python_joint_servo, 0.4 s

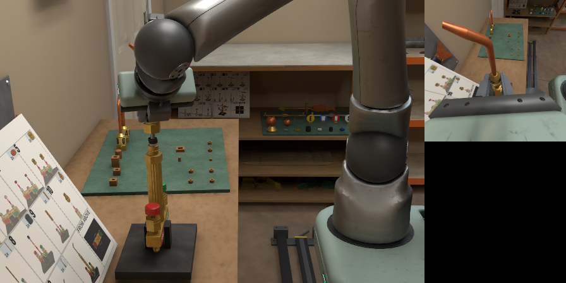R joints -73 13 -40 105 -41 84 117, 442 107 275, 22 -75 -62, -96 -28 0, 23. Torso joints 477. Base. Camera 291 985 549, 5 -94 -35, -100 -5 -2
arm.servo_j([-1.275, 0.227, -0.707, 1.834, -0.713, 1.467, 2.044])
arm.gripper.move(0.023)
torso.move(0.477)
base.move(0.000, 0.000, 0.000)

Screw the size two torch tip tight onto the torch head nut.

arm.servo_j([-1.271, 0.237, -0.704, 1.852, -0.710, 1.446, 2.060])
arm.gripper.move(0.000)
